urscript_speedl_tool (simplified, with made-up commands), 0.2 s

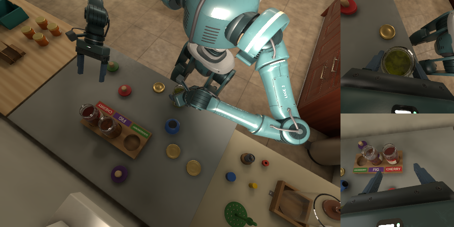R -297 517 383, -27 72 -64, -93 -1 37, 86. L 64 630 374, -29 77 57, 88 -1 47, 70. Base. Camera 1571, 4 92 39, 100 -4 0

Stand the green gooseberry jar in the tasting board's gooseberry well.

right: speedl(in_tool([0.000, 0.000, 0.000, 0.00, 0.00, 0.00]), a=5)
right: rq_move(55)
left: speedl(in_tool([0.072, -0.056, -0.086, 0.22, 0.00, -0.21]), a=5)
left: rq_move(119)
set_base([0.000, 0.000, 0.00])
